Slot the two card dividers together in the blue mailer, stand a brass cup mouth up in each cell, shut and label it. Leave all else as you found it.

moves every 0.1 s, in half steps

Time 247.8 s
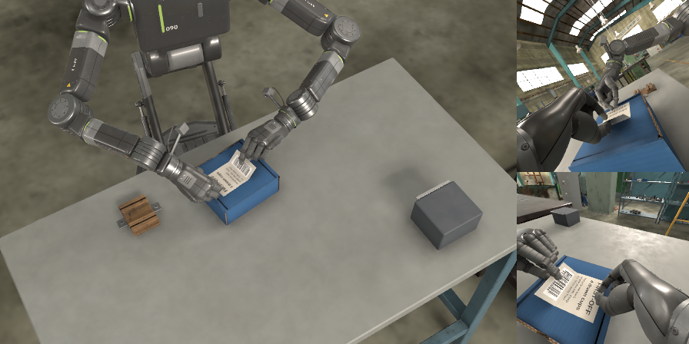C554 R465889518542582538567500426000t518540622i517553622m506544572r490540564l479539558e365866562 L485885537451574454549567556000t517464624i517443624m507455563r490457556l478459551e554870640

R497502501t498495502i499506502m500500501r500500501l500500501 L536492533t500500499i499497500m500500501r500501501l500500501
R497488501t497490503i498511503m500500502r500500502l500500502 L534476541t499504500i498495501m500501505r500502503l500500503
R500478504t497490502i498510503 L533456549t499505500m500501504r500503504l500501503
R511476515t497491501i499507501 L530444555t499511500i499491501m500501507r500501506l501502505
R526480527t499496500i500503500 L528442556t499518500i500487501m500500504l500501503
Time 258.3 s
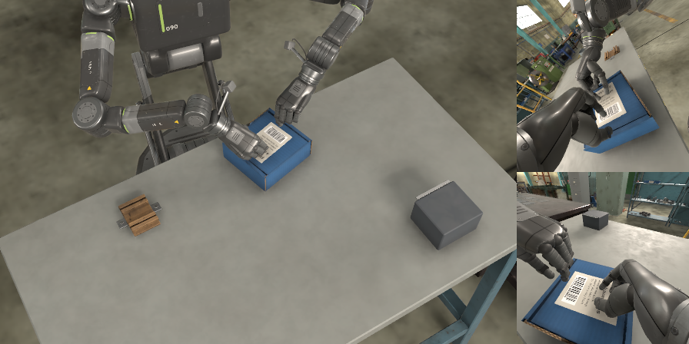C554 R495888553541583539570499429006t514532624i515563626m507543574r490540566l478539560e381869561 L512883571489599491566514574011t515471624i516435626m506457574r490459566l478461559e567848661

Ri499499500
Rt500502500 L498500499499500502500
hold
Ri499499499
Rt500499500i500499499
hold
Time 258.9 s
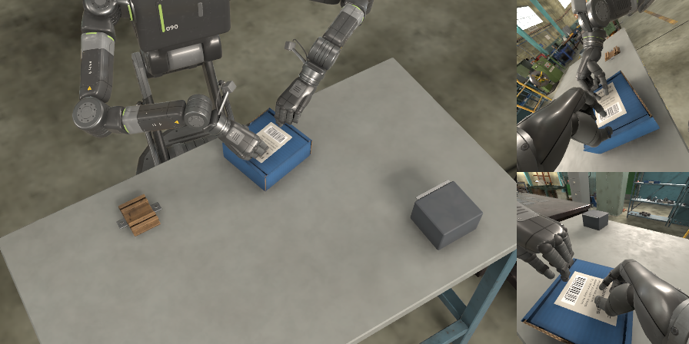C554 R495889553541583539570499429004t515534624i515563625m507543574r490540566l478539560e381869561 L512884571488599491566514574011t515471624i516435626m506457574r490459566l478461559e567848661

Rt500496500i499501500 L501494503t500502500i499498500
R497508501t500495501 L511472515t500507500i499493500
R499504502t500494501i499502500 L526446527497500501500t500501500i499499500
R499494502 L542432531491500507500t500505500i500495500e508474552
R502484507t501494501i499504501 L552430531485500516500t500509500i500491500e506476567
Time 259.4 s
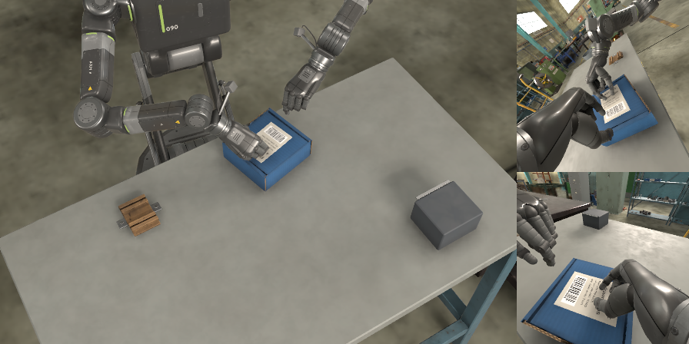C554 R495889553540583539570500429007t515531624i515563625m507543574r490540566l478539560e382868561 L518875575486598488566518573017t515475624i515431626m506457574r490459566l478461559e568845668

R512478518t500497500i499502500 L559432529479500522500t500511500i500490499
R527478530t500501500 L556438526478500524500t500507500
R540488541i500499500 L537460516485500516500
R543498544 Li500499500
R534506535 L498498499499500502500
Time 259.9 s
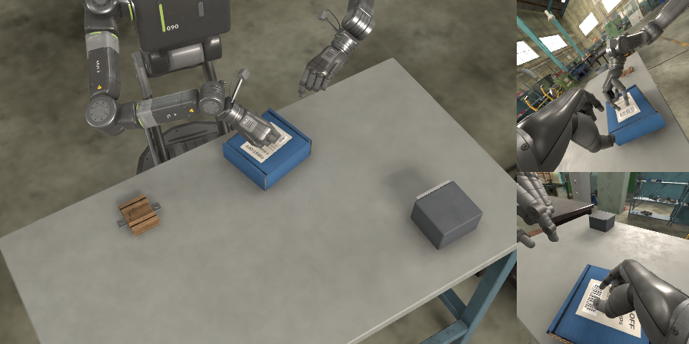C554 R504886562540583539570500429009t515529625i515564626m507543574r490540566l478539560e390868561 L528863579472593475562537569032t515486624i515421625m506457574r490459566l478461559e569842681

R523512524
R511518515
R503520508t500498500i500502500
R497514503t500497500i500503500
hold
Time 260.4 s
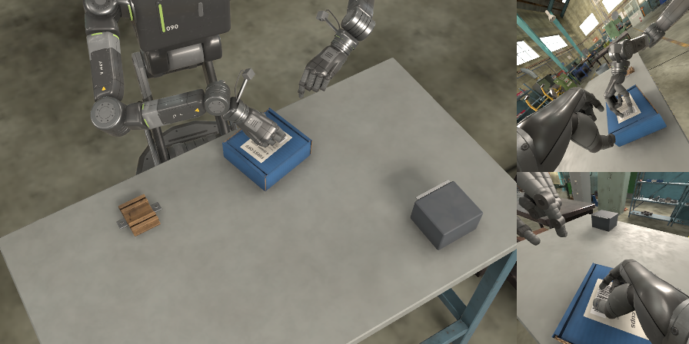C554 R506889564540583539570499429010t516528625i516564625m507543574r490540566l478539560e393870563 L528863579472593475561538569032t515486624i515421625m506457574r490459566l478461559e569842681

Ri499504500
R497506501t499498500
R497496501i499504501
R494484498i499504501
R482478485i499504501
R470482473i499500500e473484492
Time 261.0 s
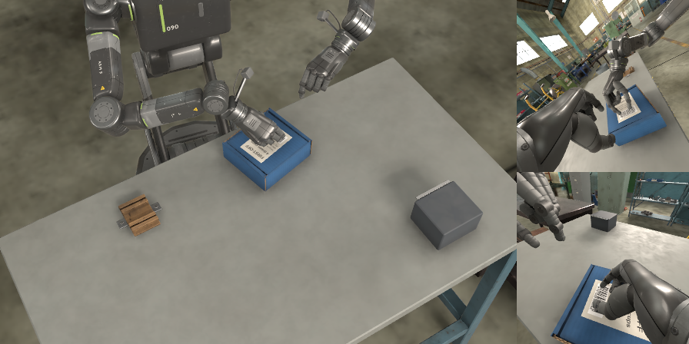C554 R505886562540583539570500429014t515526624i515569626m507543574r490540566l478539560e392869562 L529863579472593475561538569032t515486624i515421625m506457574r490459566l478461559e569842681

R463496469i500499500
R466506472t500501500
R477518482i500499500
R490520494i500499500
R497514501
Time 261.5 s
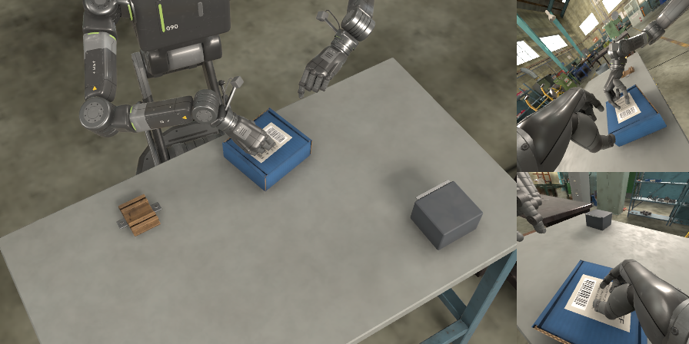C554 R499888557540583539570500429013t515527624i515567626m507543574r490540566l478539560e386869562 L528863579472593475561538569032t515486624i515421625m506457574r490459566l478461559e569842681

hold
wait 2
R497510501
R493510497
R487510491
R476510478501502503500i499501500
